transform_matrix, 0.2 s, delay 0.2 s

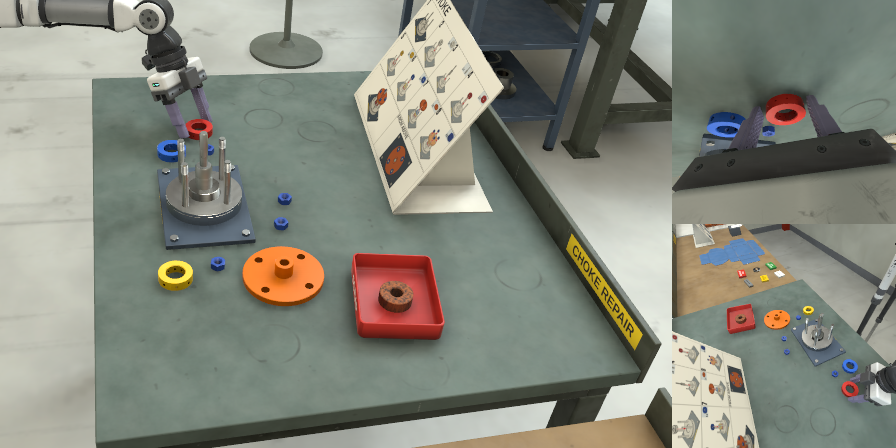R 734 114 16, 23 -36 -91, 84 54 0, 61. Base. Camera 323 -1219 896, 39 68 -62, 90 -43 10
matrix: -0.492 0.839 0.232 0.734 0.760 0.544 -0.356 0.114 -0.425 0.001 -0.905 0.016; gripper: 0.061
base: 0.000 0.000 0.000

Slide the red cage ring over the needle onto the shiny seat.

matrix: -0.491 0.840 0.231 0.734 0.761 0.542 -0.357 0.114 -0.425 0.001 -0.905 0.022; gripper: 0.042
